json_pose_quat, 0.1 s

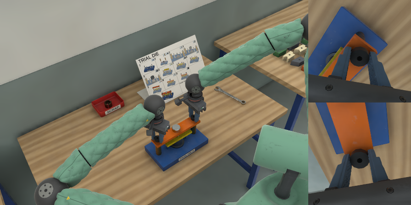R 624 -39 147, 0 0 -100, 99 17 0, 30. L 586 174 146, 0 0 -100, 82 58 0, 31. Base. Camera -199 479 1147, 68 -27 -68, -42 -91 -7
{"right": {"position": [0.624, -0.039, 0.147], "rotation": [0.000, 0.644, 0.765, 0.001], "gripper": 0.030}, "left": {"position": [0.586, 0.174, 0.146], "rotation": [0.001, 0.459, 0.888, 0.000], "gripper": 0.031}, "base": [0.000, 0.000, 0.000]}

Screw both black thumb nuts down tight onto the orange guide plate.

{"right": {"rotation": [0.000, 0.643, 0.765, 0.000], "gripper": 0.045}, "left": {"rotation": [0.000, 0.458, 0.889, -0.001], "gripper": 0.041}}
